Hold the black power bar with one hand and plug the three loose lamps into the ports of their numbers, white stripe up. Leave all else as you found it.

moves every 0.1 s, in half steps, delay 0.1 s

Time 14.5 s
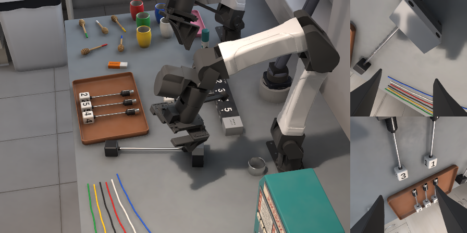C541 R500752616471588463523468408075 L499752517458591505551528419075

hold
R494498494497498501500 L505502506500504500500
R482494484495498503500 L510504514502512501500
R475492480495496503500 L511504524501520504500
R469492478495496503496 L511502533500530508500
R462488474 L512502543496540511500
R456482467 L511496552495548515500
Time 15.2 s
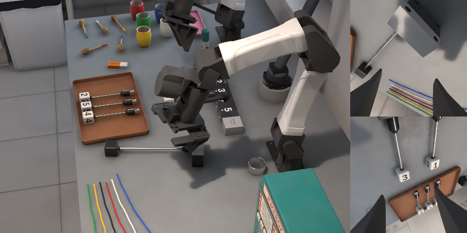C541 R498753616472589464522470407071 L500753520459591508545528415075

R450482464490496505500 L511494554495554517500
R447484463491496503495 L513494554493556515500
R442486463 L523498553495558511500
R438486462492494504497 L536504553494558505500
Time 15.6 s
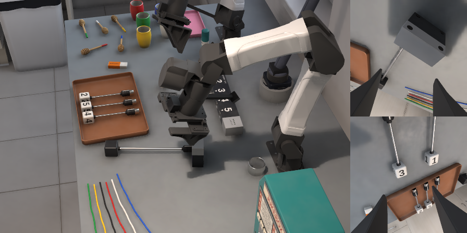C541 R493753613473589464522469407066 L502752527457589515523527407075

R435486461492494504500 L543506549496558501500
R431488460492494504497 L544506547496556501500
R434492463494494500500 L545504545495556503500
R442496470497494495497 L545504543495558503500
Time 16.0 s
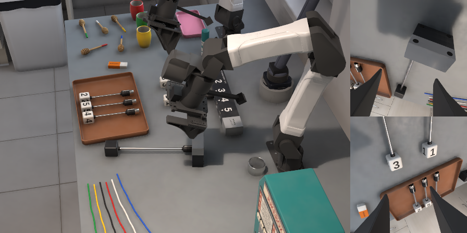C541 R487753610474590464522469407060 L505752533459589522502525403075

R446500473500494494500 L547506544493558502500
R448502473500494494496 L545506545493558502500
R448504473 L546508548493558502500
R447506475500496494500 L546506548495558503500
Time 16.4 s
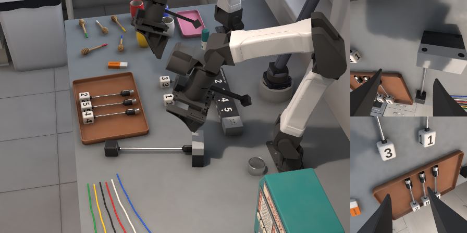C541 R479753606476590465522470407053 L509752539463588528478521405075

R440508469497496497500 L540502546495556503500
R433512460494496500495 L532498545494556505500
R429516459493496502500 L527502548494556506500
R428518457492496504497 L525512554496556507500
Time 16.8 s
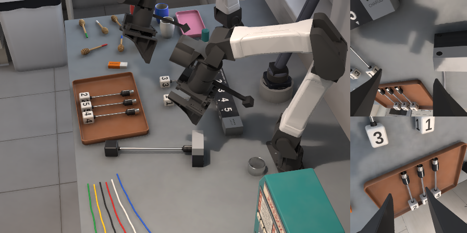C541 R470755602478591465521470407048 L513753547469588535452517414075

R425518458492496504500 L523520555493556508500
R426518461492496504497 L522530551489554509500
R435520467496496501500 L521538553486552510500
R447528475499496496497 L523542555486552510500
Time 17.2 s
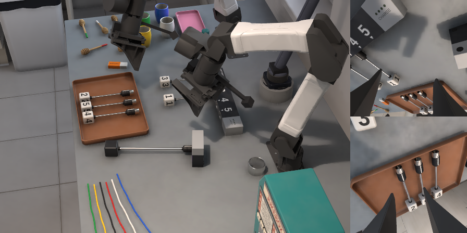C541 R463758598478591465521469407042 L516754554474588539434513426075

R456530480500496494500 L524540558486550510500
R458530481500496492500 L523538561488550511500
R460530481 L519528567491550514500
R461530484500496494496 L513518573495550517500
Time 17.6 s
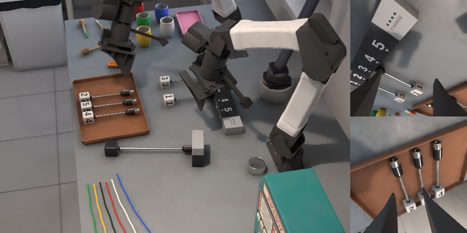C541 R456762595479591465521470407039 L522758563481589541418508444075

R467530486 L510514576497550518500
R471530487500496492500 L512516577495552517500
R474528488 L511516574495550515500
R480522492 L507514573497546516500
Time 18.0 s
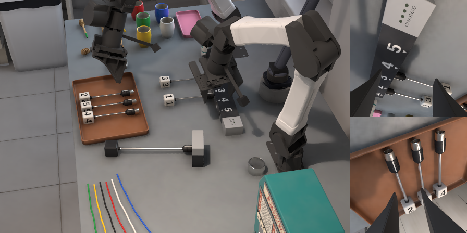C541 R450765592480592465521470407035 L527761573488590542406504465075

R485520495 L501506565500540515500
R489518496 L493502556502532515500
R491516495 L489496543502524513500
hold
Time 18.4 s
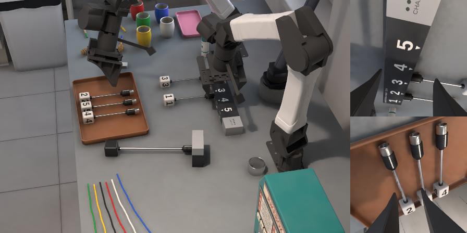C541 R447767591480592465521469407035 L530764580493591541402501482075

L484492524
hold
R502510501500496494495
R499516502500496492500 L495496522507502504500
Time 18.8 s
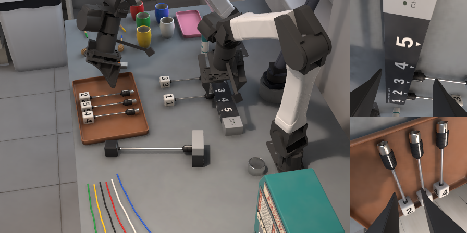C541 R447767591480592465521470407035 L530764581494591541401500486075

R493526502503496490492 L513504525515500498497
R488542505504494487500 L524522530518496495500
R483560507507494483495 L532546533518494491496
R484574510507494483500 L533560529514494488500
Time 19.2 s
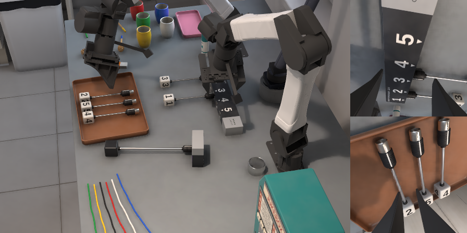C541 R445769590481592466522470407017 L530766583494590544401500485068

R489582509 L522558530
R498574508 L510550530
R499556502 L503542524
R496538499 L503530518
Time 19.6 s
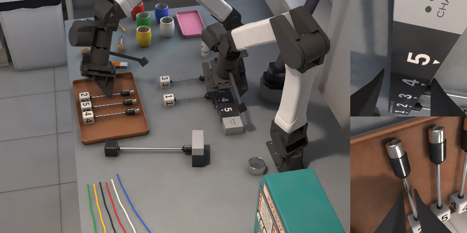C541 R443778591487594469521472406017 L533774584496588547402504483068

L504518514507500498497
hold
R496536499499496497483 L508514507503500497460
L509514505501500496460
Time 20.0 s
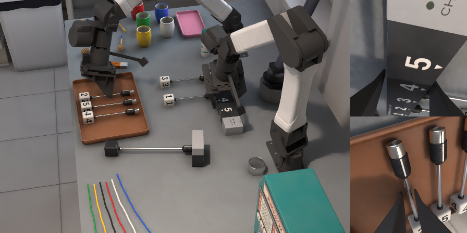C541 R443778591487594469521472406008 L533775586495587549401504483050

L507512504501500496460
R498534499 L507512504501500496490
L507512504501500496490
L507512504501500496490
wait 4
R497486501497498501500 L516522490495500494500
R499442504496498505500 L522532475488498490500
R503412505498500506500 L531542461481498488500
R507388504500502506500 L537552449476498484500
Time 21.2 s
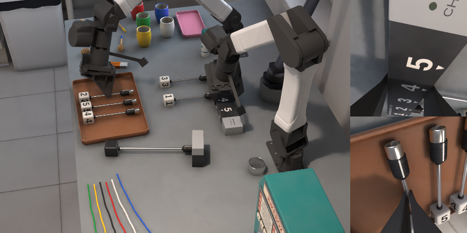C541 R443778591487594468522472407005 L533775586496587549401504483050

R506376502 L538554445474498484500
R504380501
R505404506
hold
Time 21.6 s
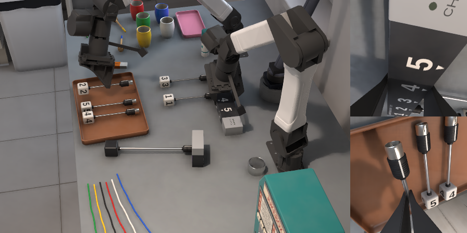C541 R443768591486594468523471407005 L533775585496587548401504484050

hold
R506464506
R503464503
R507468498500504508500
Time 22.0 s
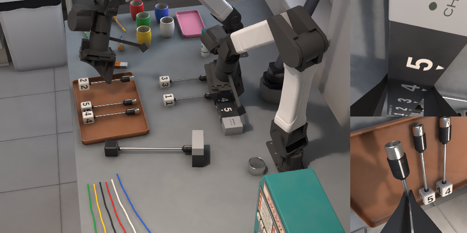C541 R444765592487594468522472407005 L533775585496587548401504484050

R518470497497504510500
R548466500497506510500
R579458503497508510500
R602450502496510511500
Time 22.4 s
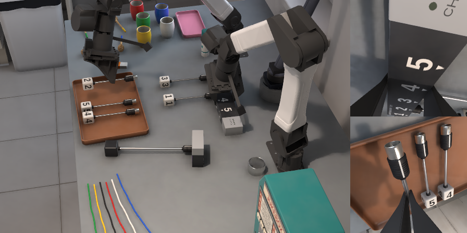C541 R449766593488594469521472406005 L533775585496587548401504484050

R614446497495512511500
R614454497494514513500
R615472502492516512500
R613496508
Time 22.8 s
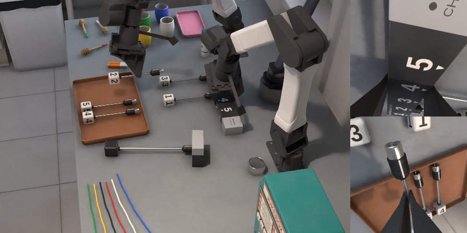C541 R469761595487595470520473406005 L533775585496587548401504483050

R608518508495516511500
R597534505495514511500
R582546498
R559550493
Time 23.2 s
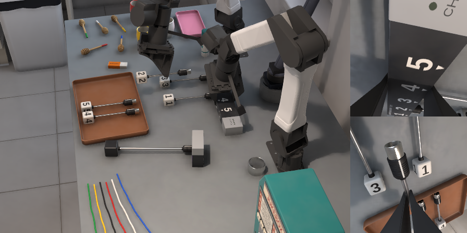C541 R489765598487595471517473405005 L533775585496587548401504483050

R537546488492512512500
R515534486
R501522484
R495508484
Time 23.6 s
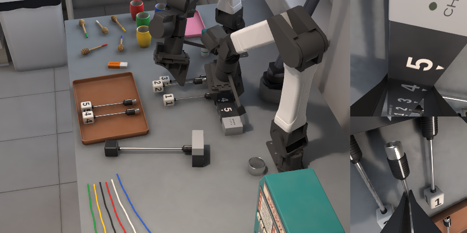C541 R498775599488595473515475404005 L533775585496587548401504483050

R490500484
hold
hold
hold
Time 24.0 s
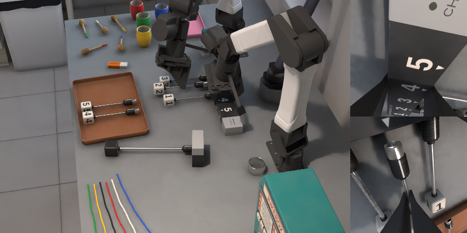C541 R498776598485595471514473405005 L533775585496587548401504483050

hold
R495498494495502511500
R499504497494502513500
R503508499
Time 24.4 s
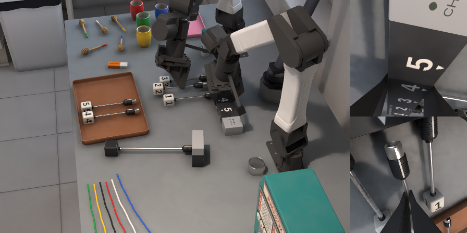C541 R498777598484594470514472405005 L533775585496587548401504483050

R503504497494502513500
R500498494
R497492491
hold
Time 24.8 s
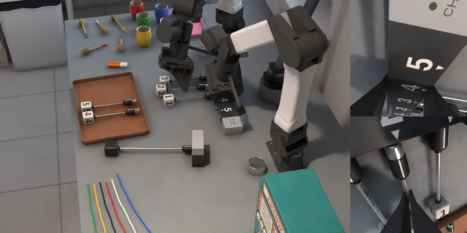C541 R500779599483594471515473405005 L533775585496587548401504483050

R492488491
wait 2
R498490493492502504500 L543560428466498481500
R502488492489502501500 L550566411458496479500
R509488490488500498500 L552568407456496478500
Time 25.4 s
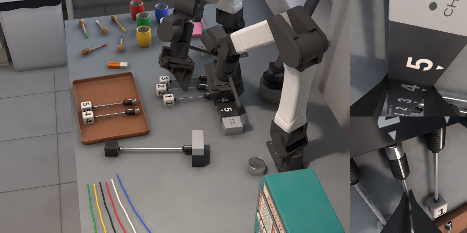C541 R500779599482594470515472405005 L533775585496587548401505484050

R515490492 L549568408
R520494496494498498500 L545568407456494480500
R526498504499500497500 L539568407457492483500
R541502510502498492500 L530568409456488486500
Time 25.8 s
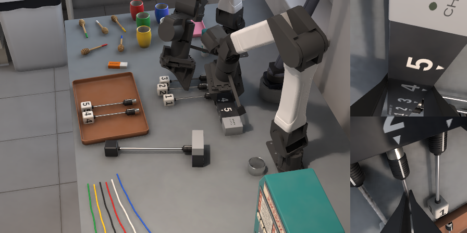C541 R501779599483594469515472405005 L534775585496588548402505483050

R557506518505496485500 L524566409455486488500
R561506519 L524566409
R561508519504496480500 L524566409455486488500
hold
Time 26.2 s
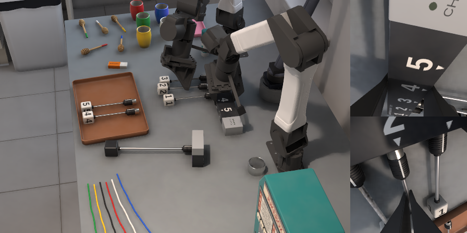C541 R501778600481593470516472405005 L533775585496588548402504483050

hold
R560498502501496475500 L529564425462490486500
R560488487498496472500 L532560437469492486500
R559482478494496471500 L533560439471494487500
R556480473492496472500
R552480474492498472500 L530562436469492486500
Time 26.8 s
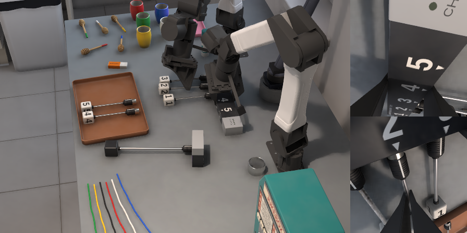C541 R502778599482594470515472405005 L533775585496588548402504483050

R554480475490496472500 L528562437
R562482482493496469500 L524562436468490488500
R568484490496494465500 L520562435468488490500
R570492503502494465500
R571498514507494464500
R573498514509494465500
R571498514
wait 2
R592506533515490452500 L514570412458482493500
R619514556523486438500 L508576392447474496500
R658512578530486423500 L495580381443468501500
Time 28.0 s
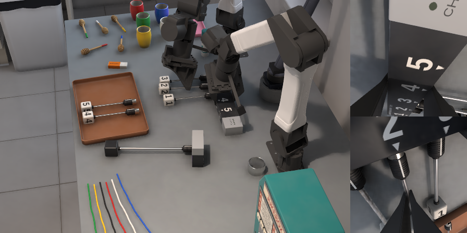C541 R503778600483594471515474405005 L533775585495588548402504483050

R696506598536486411500 L479580372439460508500
R719502618543486402500 L463580363435454515500
R740496631550484392500 L447580354433448521500
R763484631550480377500 L433578343429440528500
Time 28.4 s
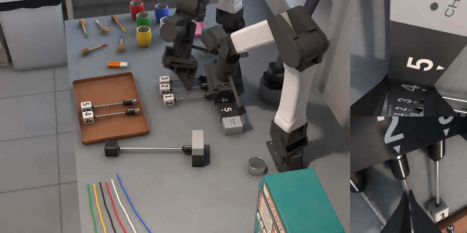C541 R503779601485595474514476404005 L533776584495588547402504481050

R781474626550474365500 L422576338427436534500
R784480623542472362500 L420574337426436536500
R780488622536474363500
R772490628537484373500
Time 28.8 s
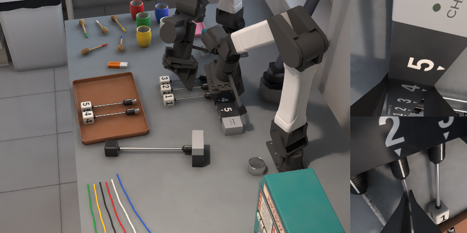C541 R505780602489596475515477404005 L533776584494589545402504479050

R764486636541494381500
R762476641552498384500
R767466645568494383500
R768460635566482376500
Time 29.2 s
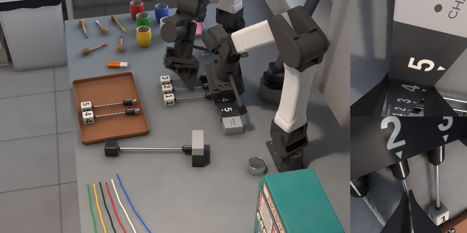C541 R506780603489596473513475404005 L533776583494589545402504479050

R769456625560472372500
R765464624548476372500
R762470622536484375500
R762472622533488378500
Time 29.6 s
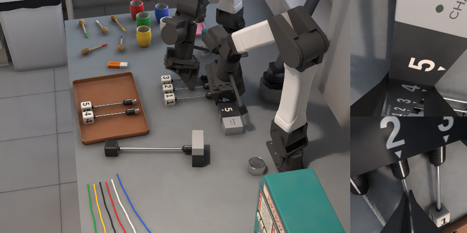C541 R506780603490597478514479403005 L533776583494589545402504480050

hold
hold
R733476605530488394500 L417558368442448532500
R706484591526488410500 L424548393452460527500
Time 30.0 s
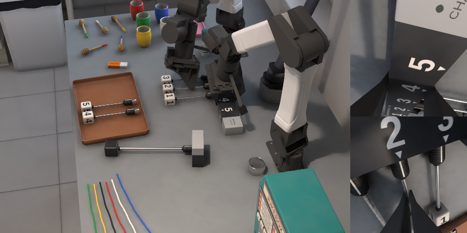C541 R506780603489596476513477404005 L533776583494589545402504480050

R676488575521490425500 L444542411461472519500
R646490557516492440500 L467542429468482509500
R612494543512492454500 L494540446475494501500
R576492525507494471500 L514536460480504492500
